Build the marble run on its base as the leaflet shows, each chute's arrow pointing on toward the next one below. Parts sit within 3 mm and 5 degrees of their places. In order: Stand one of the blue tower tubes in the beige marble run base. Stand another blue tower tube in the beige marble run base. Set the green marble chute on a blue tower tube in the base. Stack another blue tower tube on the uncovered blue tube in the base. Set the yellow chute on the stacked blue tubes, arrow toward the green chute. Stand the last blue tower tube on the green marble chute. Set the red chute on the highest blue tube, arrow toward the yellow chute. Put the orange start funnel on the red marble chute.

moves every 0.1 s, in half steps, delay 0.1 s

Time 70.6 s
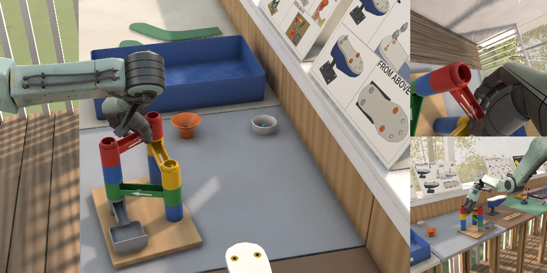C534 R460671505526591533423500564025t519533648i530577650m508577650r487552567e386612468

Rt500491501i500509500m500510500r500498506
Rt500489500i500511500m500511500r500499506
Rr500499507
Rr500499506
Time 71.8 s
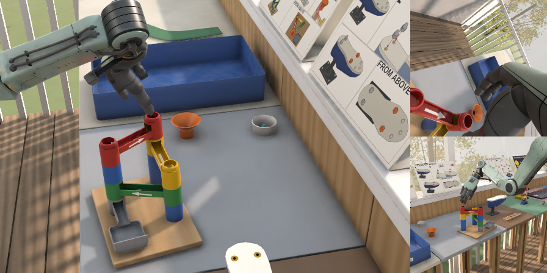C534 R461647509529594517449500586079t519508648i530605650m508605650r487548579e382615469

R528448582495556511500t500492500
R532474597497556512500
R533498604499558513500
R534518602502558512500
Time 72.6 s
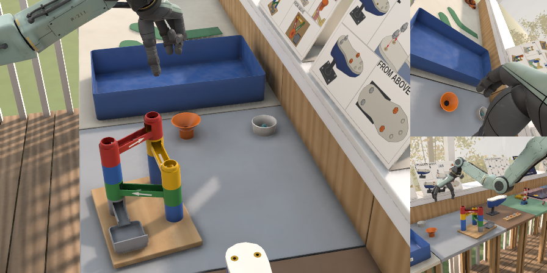C534 R474645548513599494533501594097t519498648i530614650m508614650r487548579e384610489

R530554587508556508500
R526566575508554506500
R523572562508552506500
R515568541507544503500
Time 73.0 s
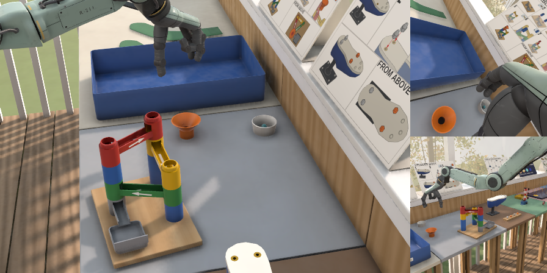C534 R480658566502600496569502572097t519498648i530614650m508614650r487548579e386604500

R506554520506532501500
R502532505504518500500
R500512500
hold
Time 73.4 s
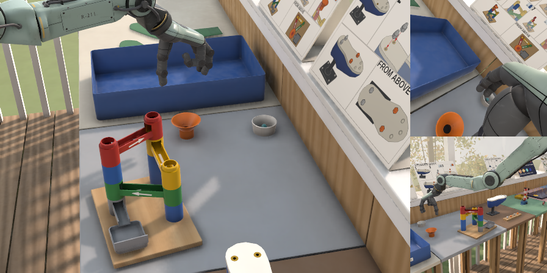C534 R481667571499600500583501556097t519498648i530614650m508614650r487548579e387601505

hold
hold
hold
R499504497
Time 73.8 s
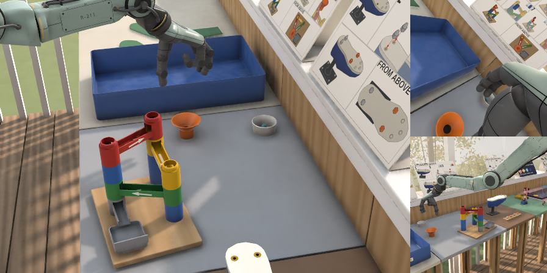C534 R481667571500600500583500556097t519498648i530614650m508614650r487548579e386601505

R499514497e500514500
R500528500e500530500
R500542500e502540501
R502552501e502538501
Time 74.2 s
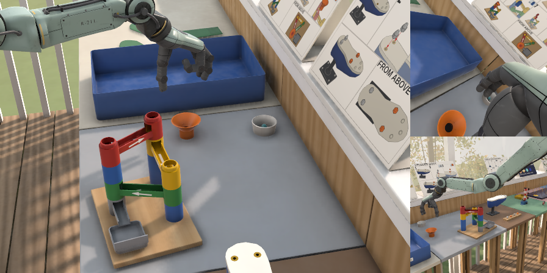C534 R481672571500600500583500556097t519498648i530614650m508614650r487548579e386605505

R500546500e502538501
R500538500e500538500
R500536500e500538500
R500538500e500540500
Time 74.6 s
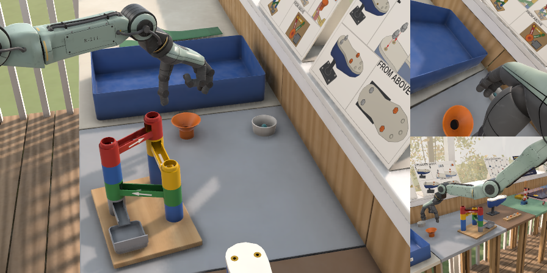C534 R481682571500600500583500556097t519498648i530614650m508614650r487548579e387613505

R500538500e500542500
R500540500e500542500
R500538500e500542500
R500528500e498542499
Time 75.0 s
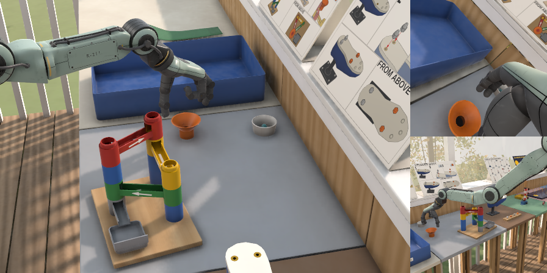C534 R481691571500600500583500556097t519498648i530614650m508614650r487548579e387622505

R498512499e498526499
Re500508500
hold
R500502500
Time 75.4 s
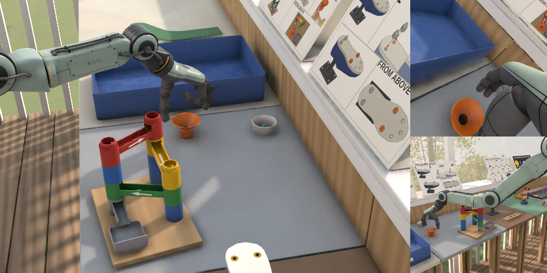C534 R481693571500600500583500556097t519498648i530614650m508614650r487548579e386628504

hold
Rt500503500i500499500m500499500
R500516500t500507500i500496500m500495500
R500536500t500510500i500492500m500492500
R498546499t500511500i500490500m500490500
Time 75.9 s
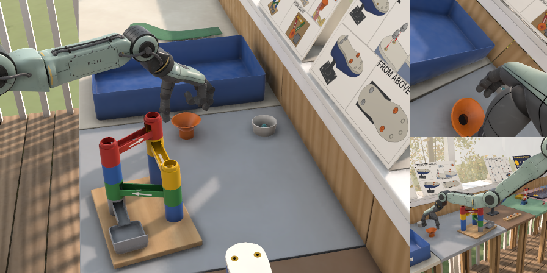C534 R481695571500600500583500556093t519501648i530613650m508613650r487548579e387628505

R497544501t500511500i500489500m500489500
R499536502t500511500i500490500m500489500
R500526500t500511500i500490500m500489500
R501514498t500510500i500489500m500489500
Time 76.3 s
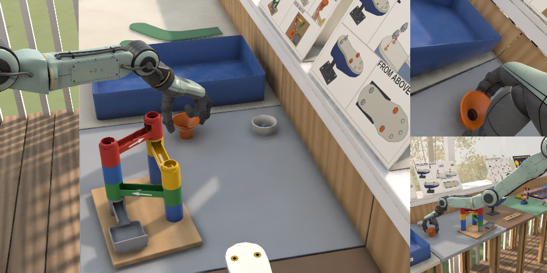C534 R481704571500600499583501556066t519515648i530599650m508599650r487548579e388625506

Rt501500500i500499500m499500500
R500500500t501510499i500496499m500498499r500500498
Rt502522496i499491498m500494497r500500496
Rt502526495i499487498m500490497
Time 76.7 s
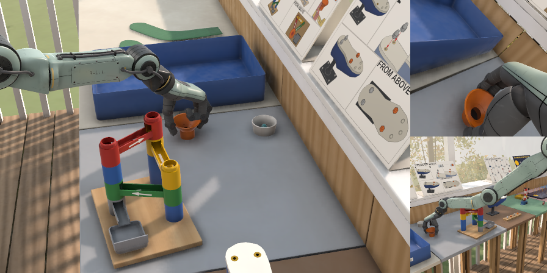C534 R481706571500600500583500556055t520520648i531595650m508593649r487548579e389625506

Rt502527494i499482498m499487497r500500496
Rm499486497r500500497
Rt502524495i498482498r500500497
Rr500501497
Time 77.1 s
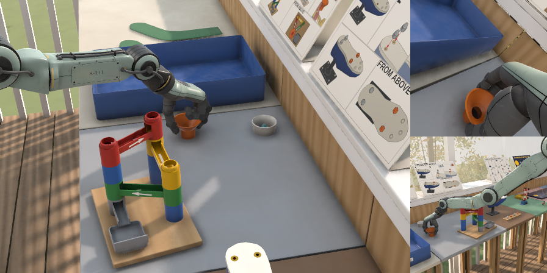C534 R481706571500600500583500556046t520526647i532593649m507589649r487548574e389625506

hold
Rr500501497
hold
Rr500501498
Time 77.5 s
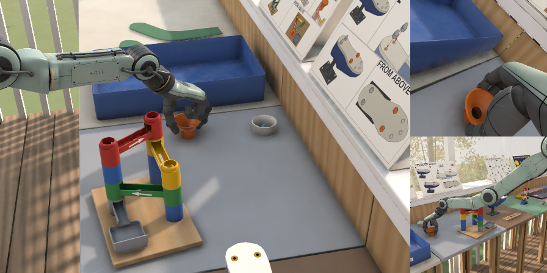C534 R481706571500600500583500556046t519525647i531593649m507589649r487550570e389625506

hold
R500498500r500502499
R500478500
R498452499
R497428497500502500500
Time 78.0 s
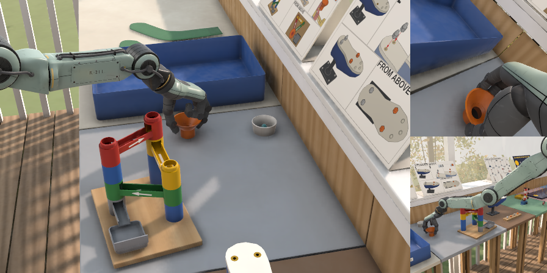C534 R481704571500600500583500556046t519525647i531593649m507589649r487552568e388626506

R497414492500504500500
R495406487499506502500
R491402481
R489404471497504501500
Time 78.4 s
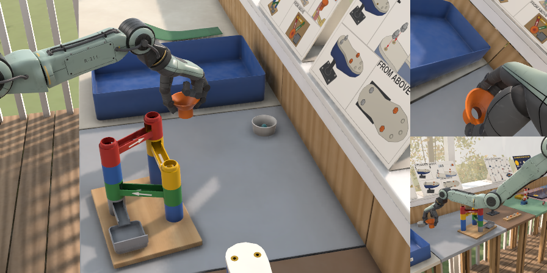C534 R480686569500600500584500554046t519525647i531593649m507589649r487552568e384630503

R484408461500506500500
R478414449499506502500
R474422439499504502500
R469434430499504502500
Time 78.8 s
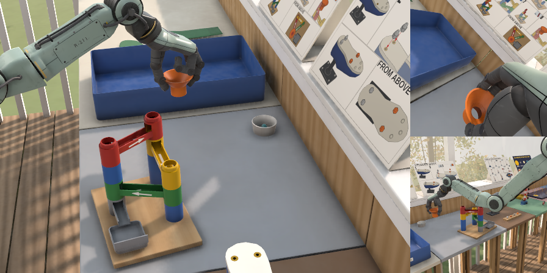C534 R477666561501600500586499551046t519525647i531593649m507589649r487552568e382634500

R466446422499504502500
R463460414499506502500
R461470409
R460478406498504504500
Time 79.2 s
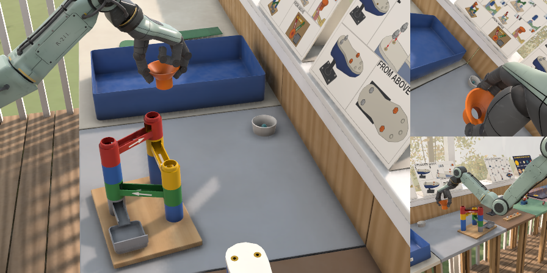C534 R469654544501600500588499548046t519525647i531593649m507589649r487552568e378640492

R460486406498506504500
R460492406497506501500
R461496404497504501500
R459496404499504502500
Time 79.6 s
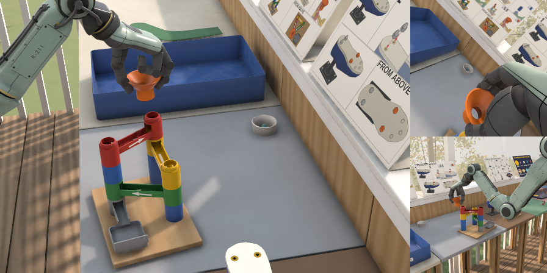C534 R460650524501600500590499544046t519525647i531593649m507589649r487552568e371646483

R459494404499506502500
R459496404
R460498406498504504500
R467504420499506502500
